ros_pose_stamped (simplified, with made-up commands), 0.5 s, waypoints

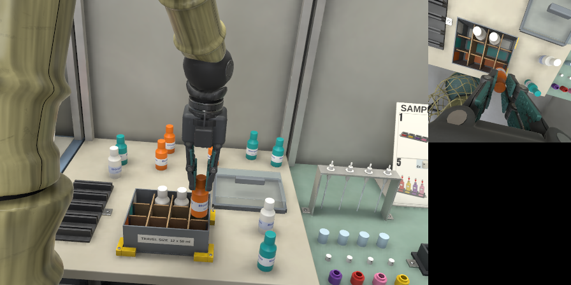R 445 -558 194, 0 0 -100, -37 -93 0, 20. Camera -192 -316 639, 81 -34 -47, -35 -93 7
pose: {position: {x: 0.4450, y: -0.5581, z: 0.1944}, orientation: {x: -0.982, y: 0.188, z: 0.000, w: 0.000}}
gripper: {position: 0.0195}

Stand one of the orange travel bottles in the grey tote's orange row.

pose: {position: {x: 0.4453, y: -0.5598, z: 0.1215}, orientation: {x: -0.982, y: 0.188, z: 0.000, w: 0.000}}
gripper: {position: 0.0000}
